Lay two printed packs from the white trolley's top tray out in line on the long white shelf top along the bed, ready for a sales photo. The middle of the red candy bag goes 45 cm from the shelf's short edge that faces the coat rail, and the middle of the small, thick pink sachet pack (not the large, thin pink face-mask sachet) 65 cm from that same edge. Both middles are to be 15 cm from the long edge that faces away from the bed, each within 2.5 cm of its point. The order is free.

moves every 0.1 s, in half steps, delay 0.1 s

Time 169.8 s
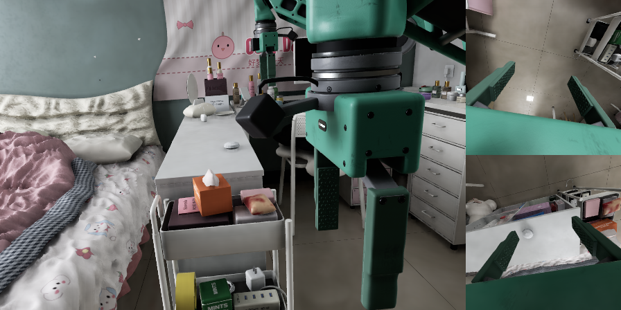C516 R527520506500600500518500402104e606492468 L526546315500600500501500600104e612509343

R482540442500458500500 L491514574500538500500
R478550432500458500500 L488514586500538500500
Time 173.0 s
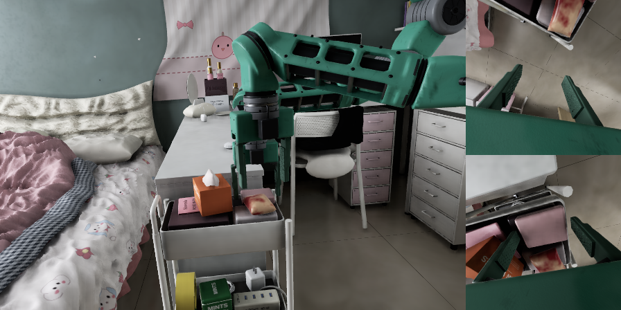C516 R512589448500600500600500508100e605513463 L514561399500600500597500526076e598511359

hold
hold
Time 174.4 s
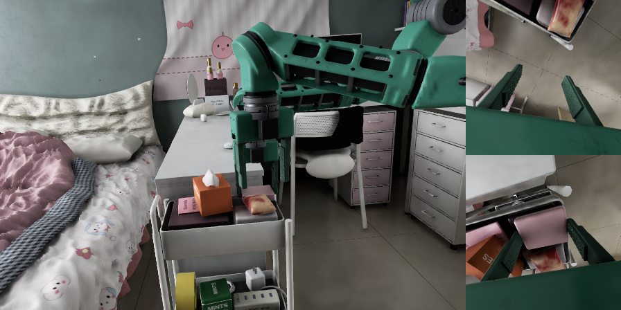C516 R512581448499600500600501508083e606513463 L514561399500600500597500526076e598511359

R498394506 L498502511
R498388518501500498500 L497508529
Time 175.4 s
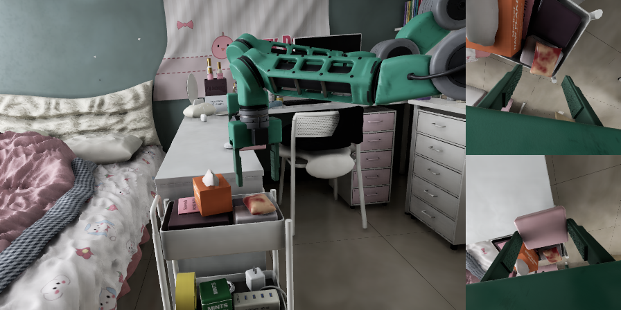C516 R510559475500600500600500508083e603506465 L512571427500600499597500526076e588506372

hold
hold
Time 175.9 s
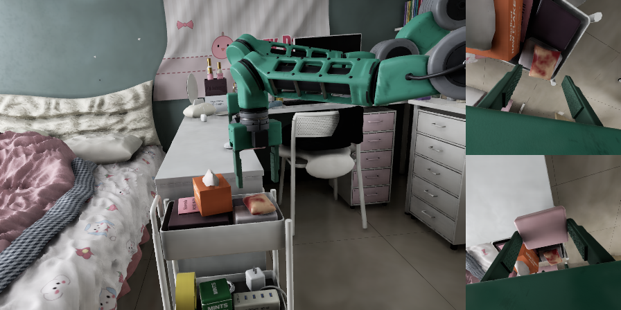C516 R510559476500600500600500508083e603506465 L512572427500600500597500526076e588507372

L500528500
L500544500500502500500
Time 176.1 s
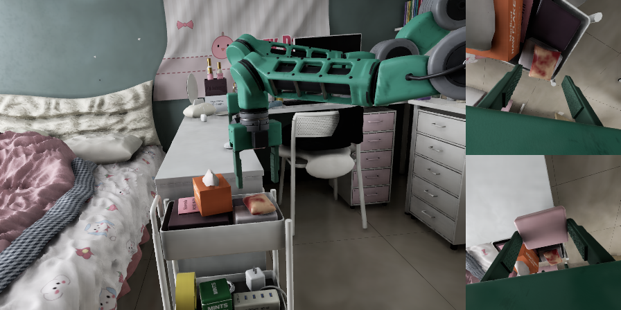C516 R510559476500600500600500508083e603506465 L512574427500600500597500526076e588507372

L500556500
L500552500
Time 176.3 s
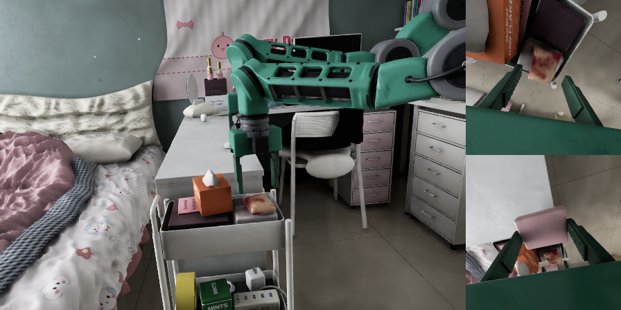C516 R510559476500600500600500508083e603506465 L512579427500600500597500525076e588507372

L500546500
L499532502
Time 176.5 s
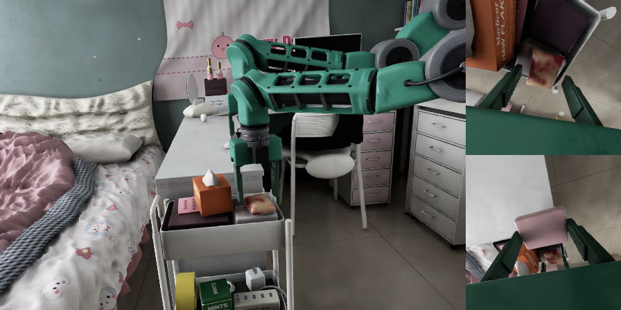C516 R510559476500600500600500508083e603506465 L512584427500600500597500525076e588508372

L500522500
L500512500
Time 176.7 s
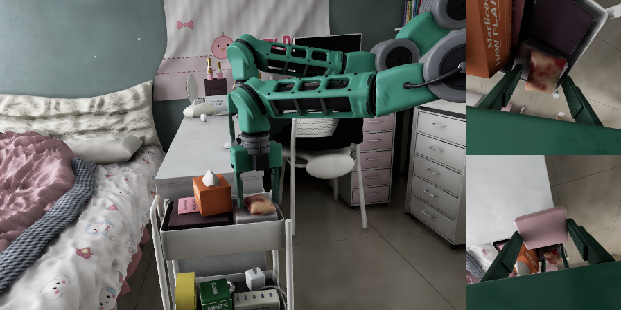C516 R510559476500600500600500508083e603506465 L512587427500600499597500525076e587508373

L500504500
hold
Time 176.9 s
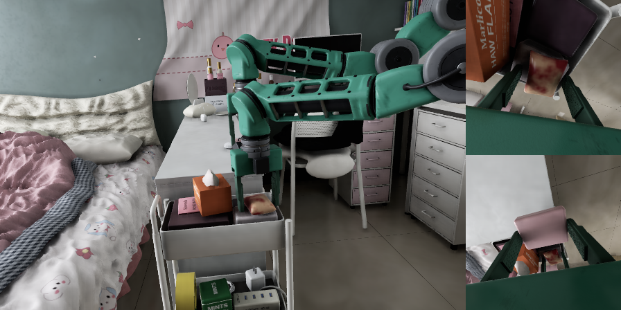C516 R510559476500600500600500508083e603506465 L512587427500600500597500525076e587508373

L500500500500500500471
hold
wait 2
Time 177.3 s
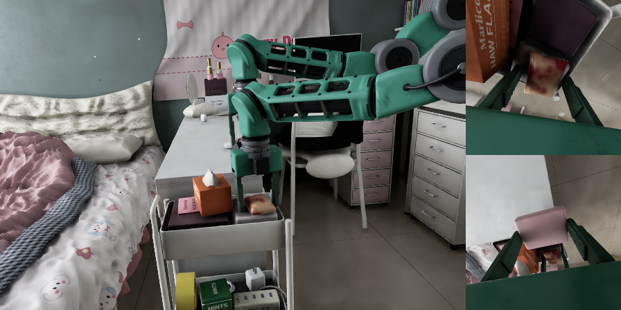C516 R510559476500600500600500508083e603506465 L512587427500600500597500525076e587508373

hold
hold
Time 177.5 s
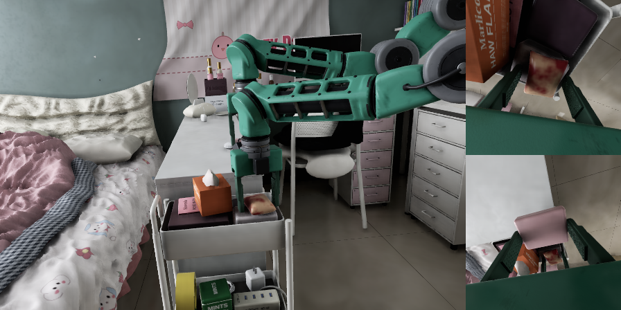C516 R510559476500600500600500508083e603506465 L512587427500600500597500525070e587508373

hold
hold
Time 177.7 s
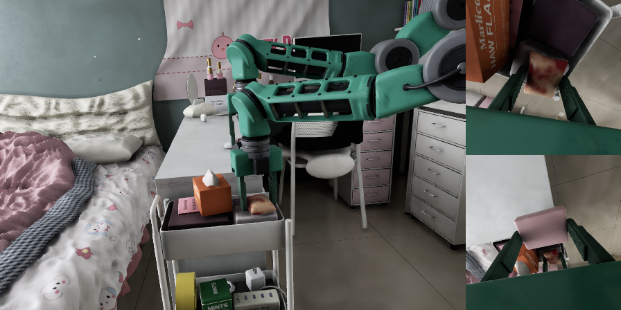C516 R510559476500600500600500508083e603506465 L512587427500600500597500525058e587508373

hold
hold
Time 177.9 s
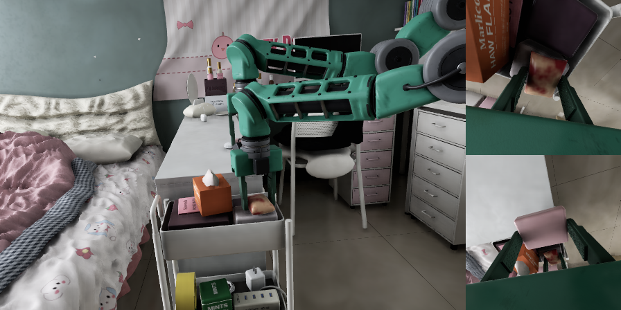C516 R510559476500600500600500508083e603506465 L512587427500600500597500525054e587508373

L500496500
L500478500
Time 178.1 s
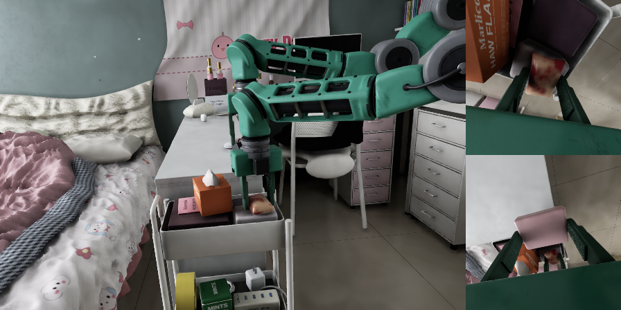C516 R510559476500600500600500508083e603506465 L512587427500600500597500525051e587508373

L500454500
R499500512 L499422502
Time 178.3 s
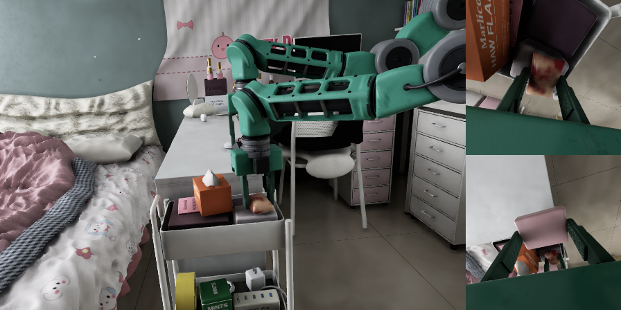C516 R510559476500600500600500508083e603506465 L512583427500600500597500525050e588508372

R499500523 L499402504
R497500537 L496398524
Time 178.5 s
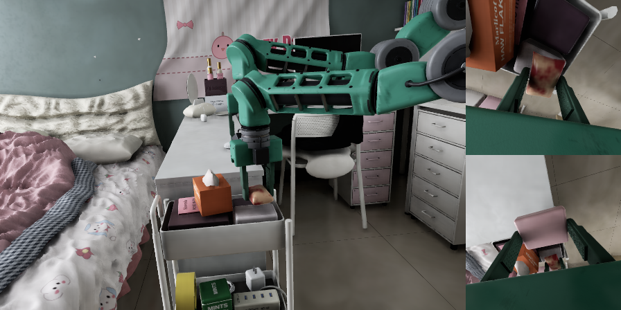C516 R510559477500600500600500508083e603506466 L512577427499600500597501525050e589507372

R496498545 L496414545
R496498541 L496444553
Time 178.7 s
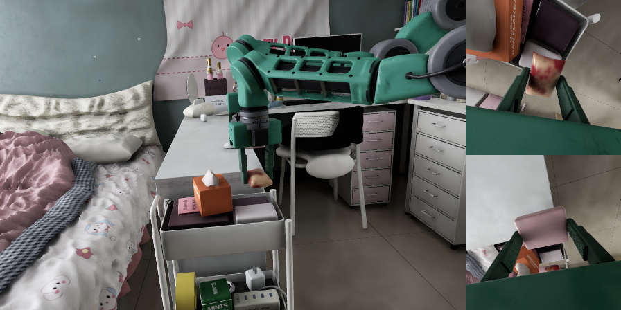C516 R509559482500600500600500508083e602506466 L511565431499600500597501525050e587504374

R499498530 L496466545
R498500513 L499488523
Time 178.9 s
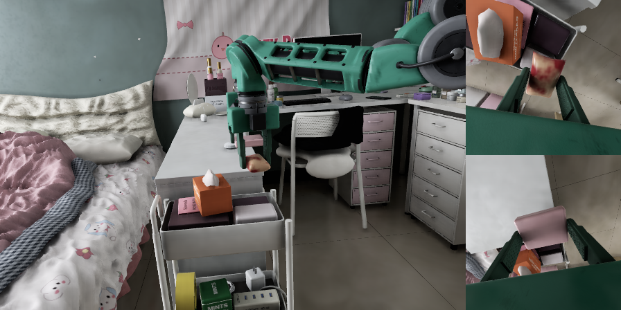C516 R509559485500600500600500508083e601506467 L511562435499600500597501525050e585501377

hold
R500500500
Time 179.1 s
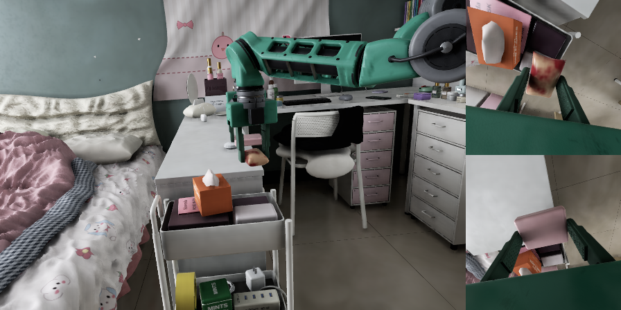C516 R509559486500600500600500508083e601506467 L511561437500600499597500525050e584500378

L500500500
hold
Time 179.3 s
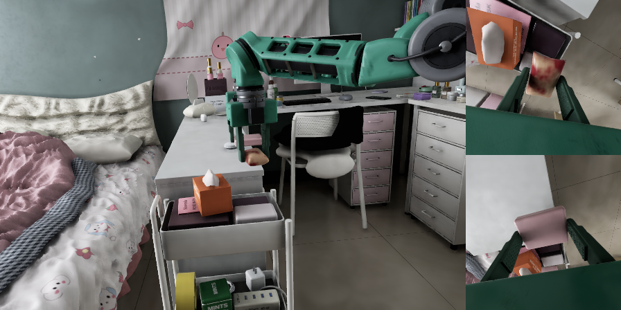C516 R509559486500600500600500508083e601506467 L511561437500600500597500525050e585500378

B500498500
B501493500
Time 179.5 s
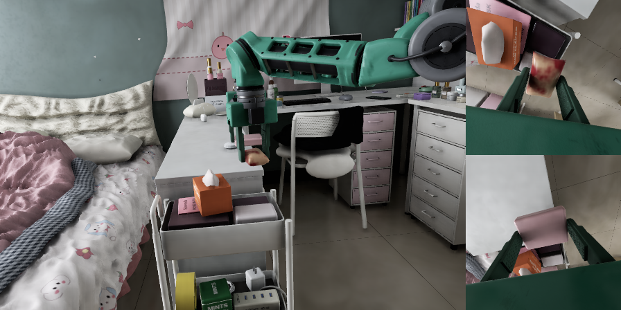C516 R509559486500600500600500508083e601506467 L511561437500600500597500525050e585500378

B503485500
B505476500
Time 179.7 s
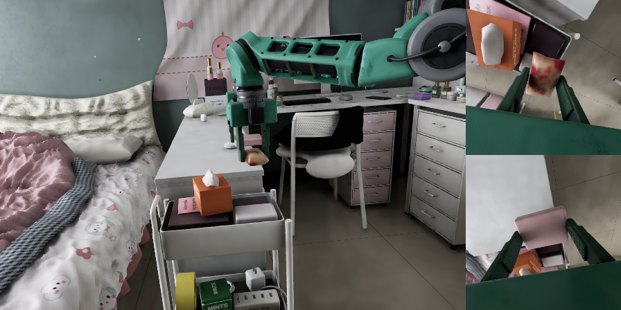C516 R508559489500600500600500508083e600506470 L510561441500600500597500525050e584501381

B506469500
B508461500
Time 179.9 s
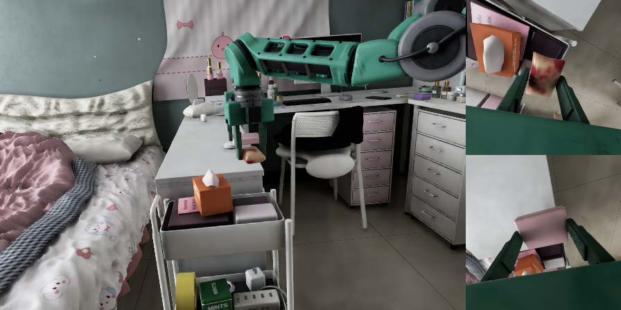C516 R506559497500600500600500508083e599506476 L508561448500600500597500525050e582501387

B509454500
B510449500
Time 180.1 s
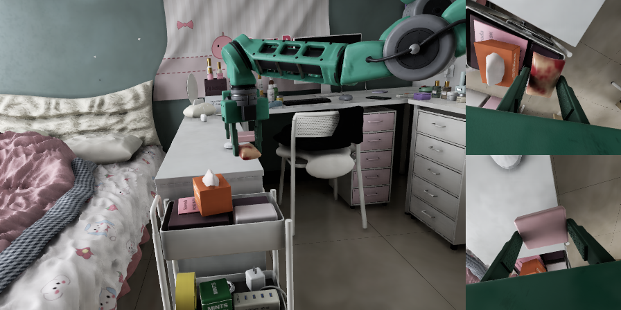C516 R504559504500600500600500508083e596506485 L506561455500600500597500525050e579501396

B511443500
B512439501
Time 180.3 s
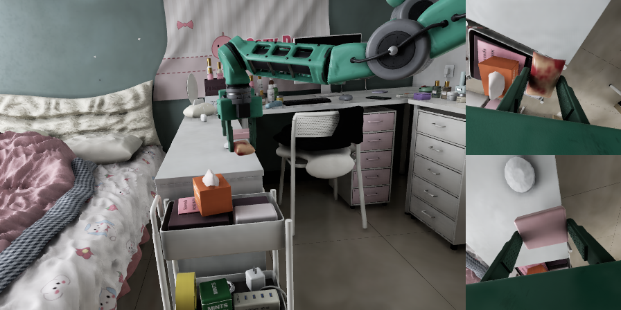C516 R501559516500600500600500508083e593506497 L502561467500600500597500525050e576501408

B513435501
B513433500
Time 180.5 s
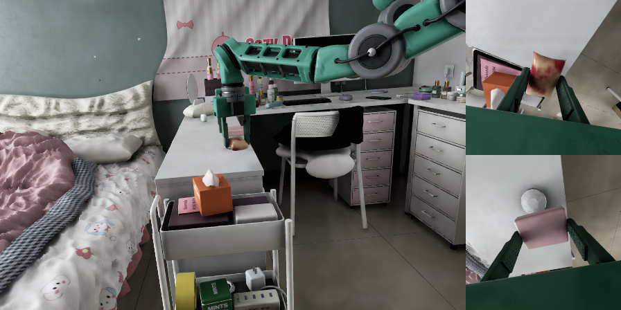C516 R496559533500600500600500508083e589506510 L497561484500600500597500525050e572500421

B513430500
B514430500
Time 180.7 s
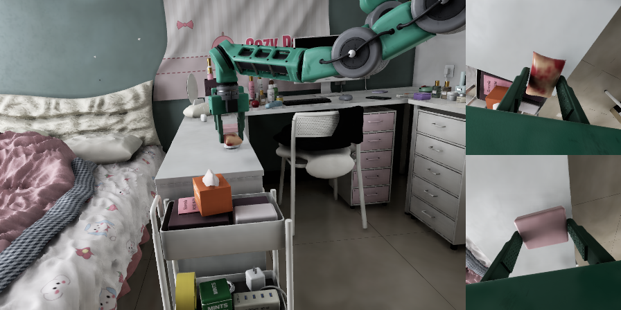C516 R492559544500600500600500508083e585506525 L494561496500600500597500525050e568500436

B514430500
B514430500
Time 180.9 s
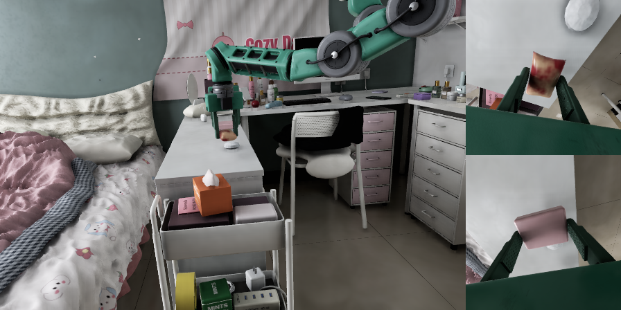C516 R488559559500600500600500508083e580506540 L490561510500600500597500525050e564500451

B513432501
B512436500
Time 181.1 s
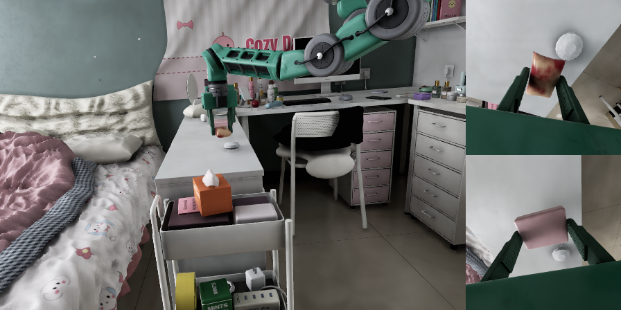C516 R484559574500600500600500508083e576506555 L486561525500600500597500525050e560500466

B512440500
B511444500
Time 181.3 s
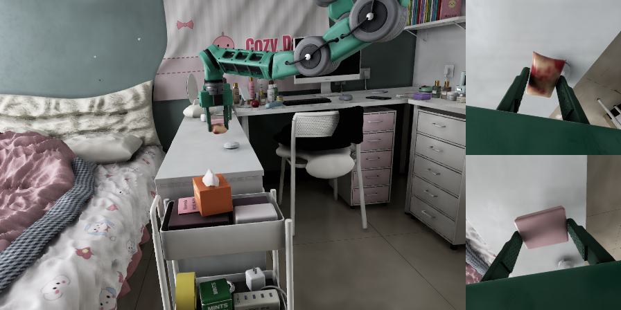C516 R481559587500600500600500508083e572506568 L482561538500600500597500525050e556500479

B510450500
B508456500
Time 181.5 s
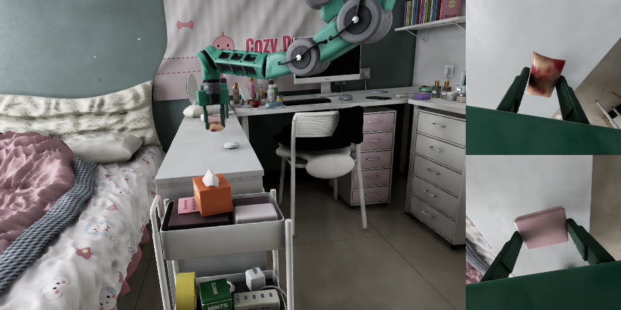C516 R477559600500600500600500508083e569506578 L478561551500600500597500525050e553500489

B507462500
B506470500
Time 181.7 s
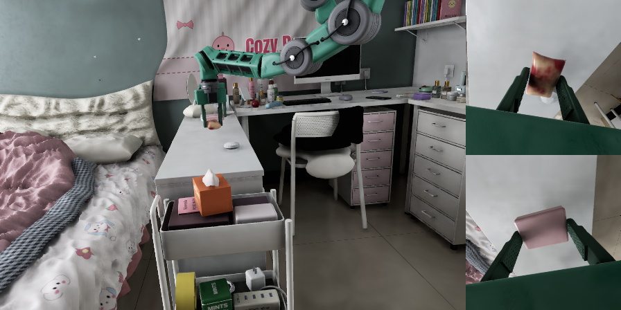C516 R475559608500600500600500508083e567506587 L476561559500600500597500525050e551500498

B505478500
B503486501
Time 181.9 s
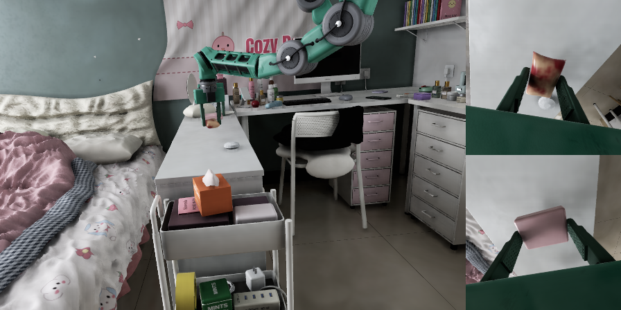C516 R473559612500600500600500508083e566506592 L475561563500600500597500525050e549500503

hold
hold
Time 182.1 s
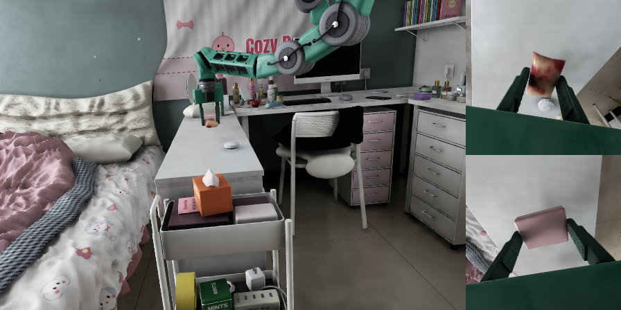C516 R473559612500600500600500508083e565506593 L475561564500600500597500526050e549500504

hold
hold
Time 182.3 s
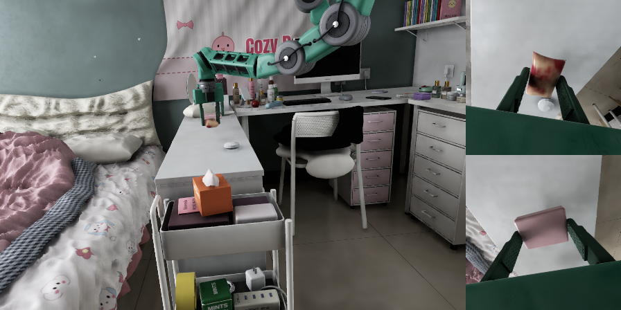C516 R473559611500600500600500508083e565506593 L475561562500600499597500526050e549500504

hold
R494502515 L497504515500504500500
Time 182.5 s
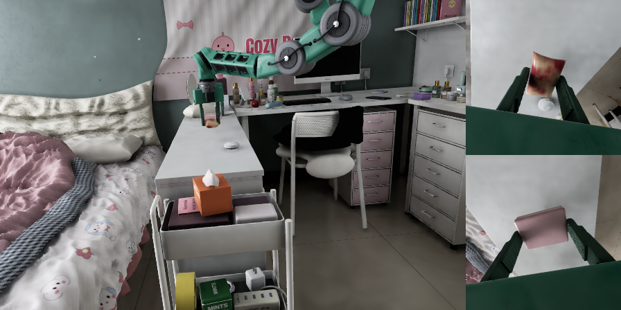C516 R473559612500600500600500508083e565506593 L475561563500600500597500525050e549500504

R490508529 L495508528500510500500
R481514553 L488516550500514500500
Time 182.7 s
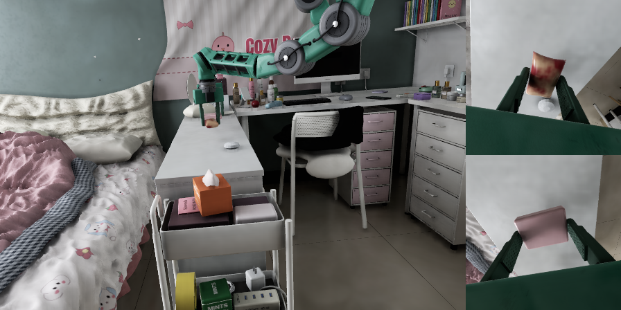C516 R472560614500600500600500508083e564506594 L475562565500600499597500523050e548499506

R477520566 L483522564500514500500
R480534561 L487534559500512500500
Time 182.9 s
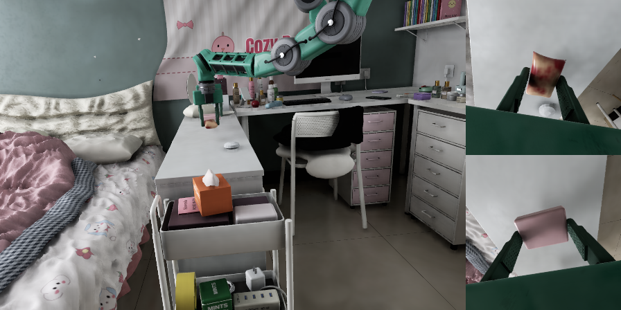C516 R470561620500600500600500508083e561506595 L473564571500600499598500518050e545496510

R486544546 L492542540502512501500
R494548523 L498548518502514501500
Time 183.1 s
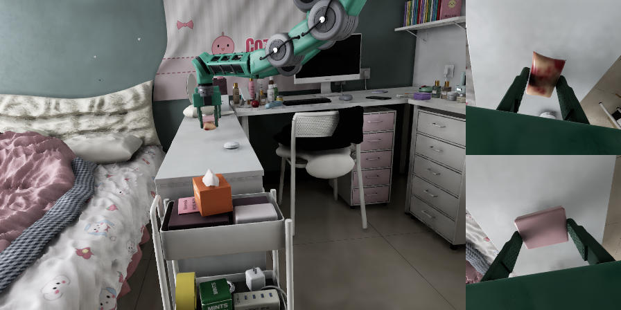C516 R468565626500600500600500508083e558506597 L472568576500600500599500514050e542493513

R498544506 L502544504500514500500
R500534500 L500532500
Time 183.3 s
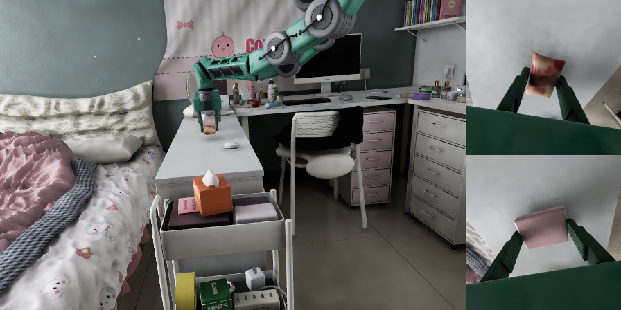C516 R468571626500600500600500508083e558507597 L472573576500600499600500508050e541492515

R500522500500500500521 L499522502500502500524
R500512500 L499514502
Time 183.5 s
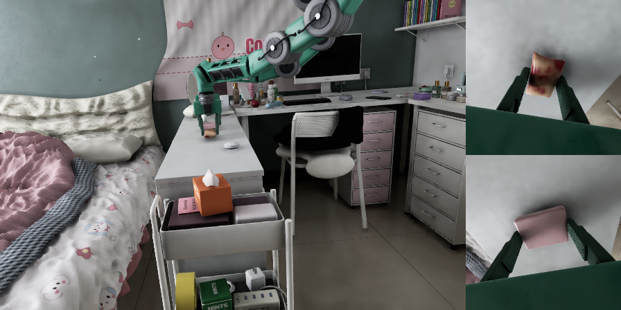C516 R468572626500600500600500508083e558508597 L472575577500600499600500508050e541492515

R500508500 L500508500
hold
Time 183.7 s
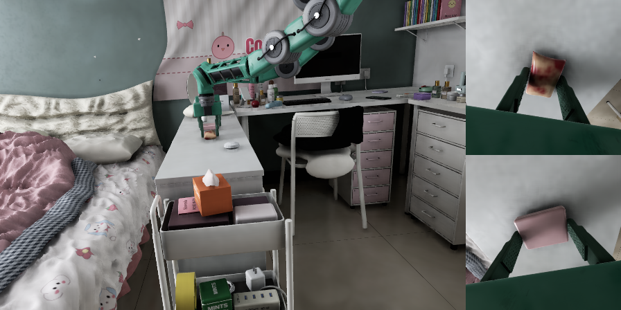C516 R468573626501600500600500508084e558508597 L472576577500600499600500508061e541492515

R500502500 L500502500
hold
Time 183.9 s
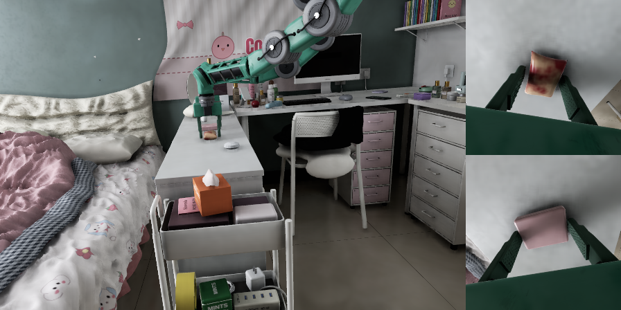C516 R468573626500600500600500508095e558508597 L472576577500600499600500508073e541492515

hold
hold
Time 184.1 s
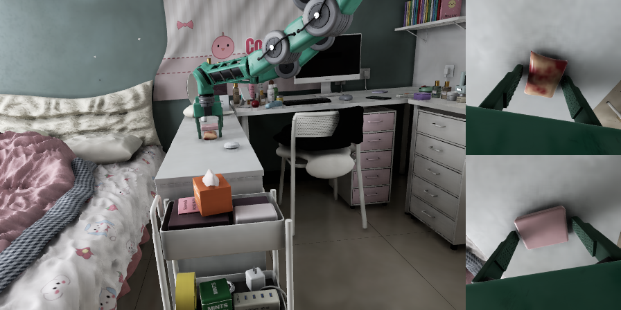C516 R468574626500600500600500508104e558508597 L472576577500600499600500508074e541492515

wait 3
R500482500 L500480500500500500530
R500460500 L500458500
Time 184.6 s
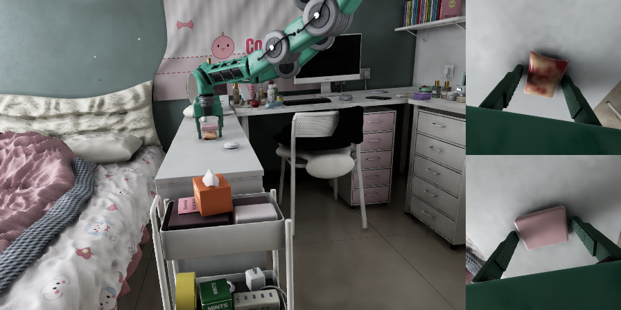C516 R468573626501600500600499508104e558508597 L472575576500600499600500508074e541492515

R502426501 L502426501
R507406500 L507408500
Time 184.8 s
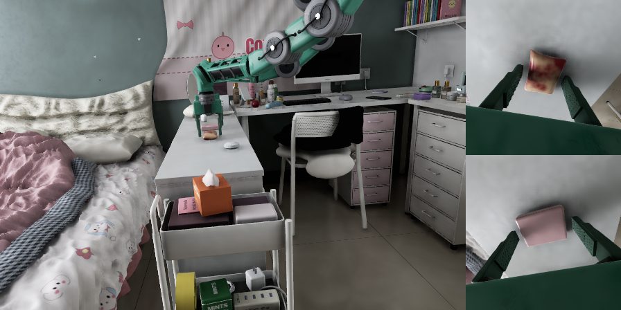C516 R468567626500600500600500508104e558507597 L472569576500600500600500508078e542492514

R523394501 L523396501
R541398504500500500500 L541400504
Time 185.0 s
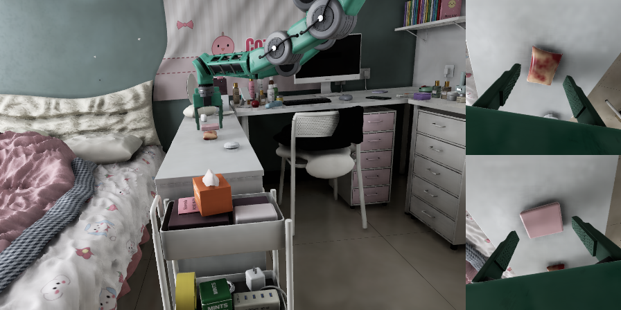C516 R470556627500600500600500508104e559504597 L473558577500600500600500508095e544492513

R557410505 L560412504
R564426505 L564424505
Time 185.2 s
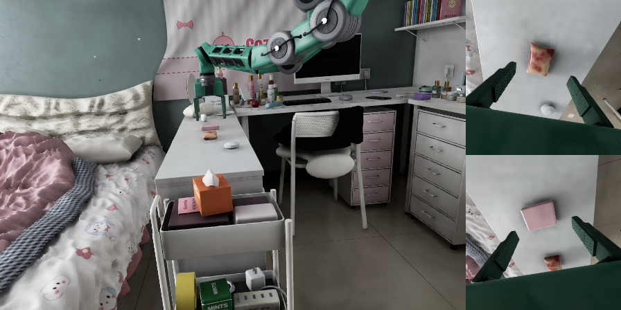C516 R475547627499600500600501508104e563502596 L479549577499600500600501508104e547493512

R554446503 L554446503
R537464503 L537464503
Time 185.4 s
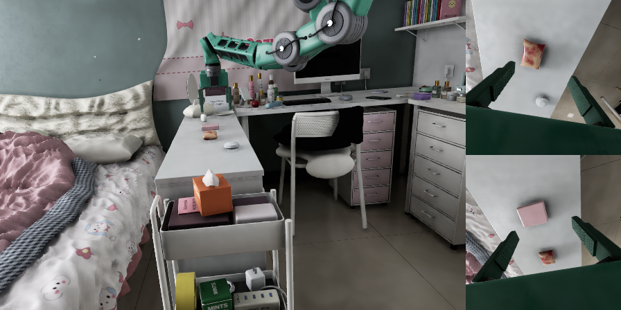C516 R481541627499600500600501508104e567501595 L485543578499600500600501508104e550494511

R518482502 L519482501
hold
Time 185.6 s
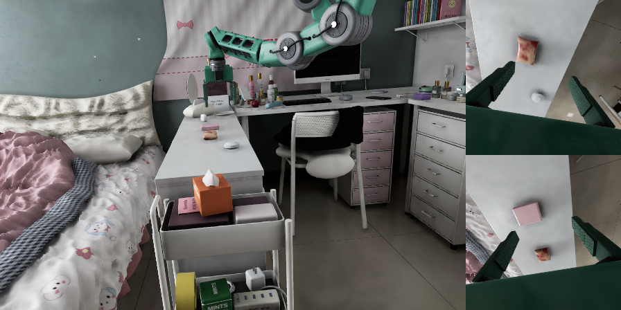C516 R483539628500600500600500508104e568500594 L487541578500600500600500508104e552493511

L500500500500500500500
L500502500
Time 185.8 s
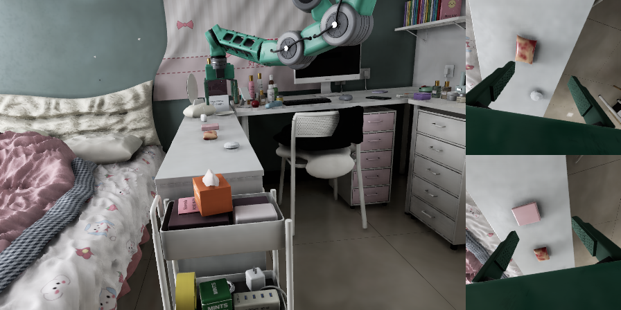C516 R483538628500600500600500508104e568500594 L487541578500600500600500508104e552493511

R501500498
hold
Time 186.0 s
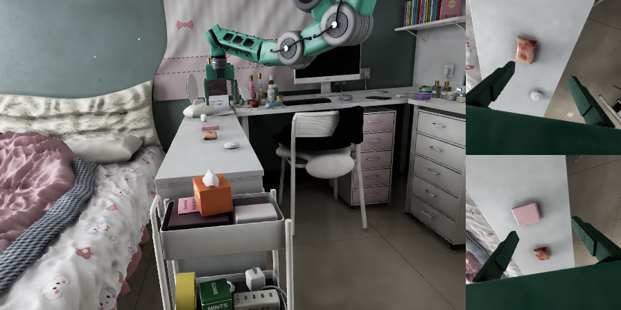C516 R483539628500600500600500508104e568500594 L487541578500600500600500508104e552493511

hold
hold
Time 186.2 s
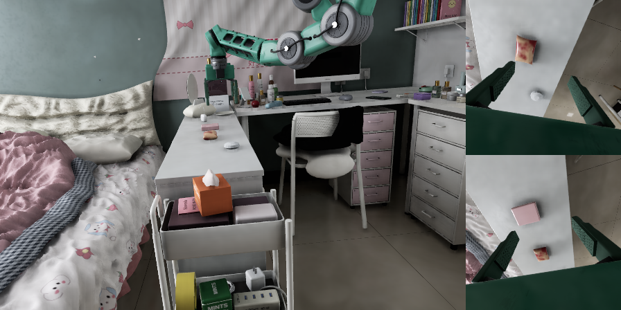C516 R483538628500600500600500508104e568500594 L487541578500600500600500508104e552493511

hold
hold
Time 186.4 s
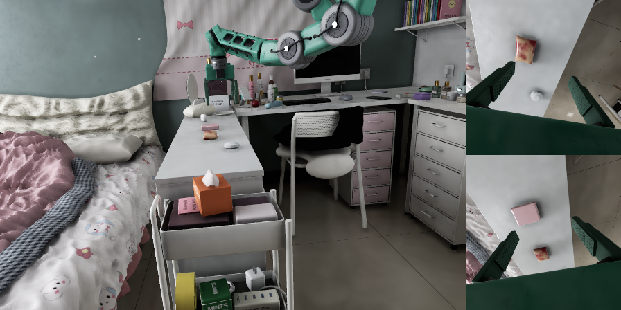C516 R483539628500600500600500508104e568500594 L487541578500600500600500508104e552493511

hold
